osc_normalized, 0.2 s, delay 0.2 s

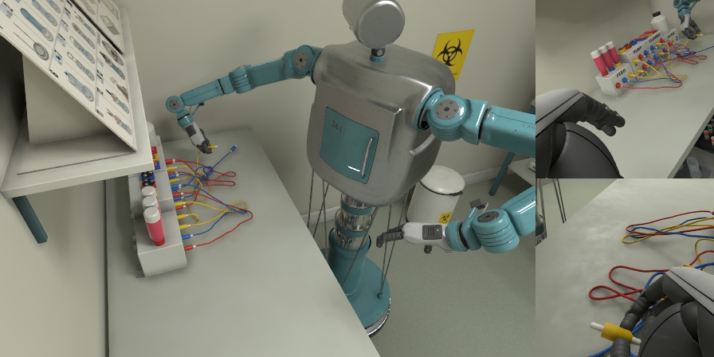R 287 -536 76, -49 10 -86, 47 87 -17, 1, tips 17 35 106, 19 57 108, 6 45 63. L 292 327 249, -18 -34 -93, -64 75 -15, 96, tips 15 12 123, 21 -106 124, 4 -106 125. Base. Camera 954 572 978, -51 -58 -64, -75 66 0

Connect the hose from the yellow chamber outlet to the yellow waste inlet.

[0.053, -0.037, 0.001, -0.018, 0.017, -0.471, 0.99, 0.000, 0.000, 0.000, 0.000, 0.000, 0.000, 0.000, 0.000, 0.000, 0.000, 0.000, 0.000, 0.000, 0.000, 0.000, -1.00, 0.000, 0.000, 0.000, 0.000, 0.000, 0.000, 0.000, 0.000, 0.000, 0.000, 0.000, 0.000]
